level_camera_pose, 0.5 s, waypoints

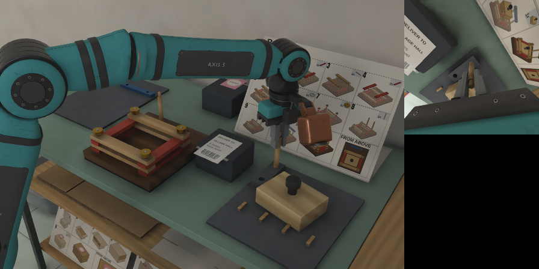R 190 625 937, 0 100 0, 90 0 44, 13. Base. Camera 730, 0 54 84, 100 1 0
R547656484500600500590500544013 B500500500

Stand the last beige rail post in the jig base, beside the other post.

R540635489500600500590500544000
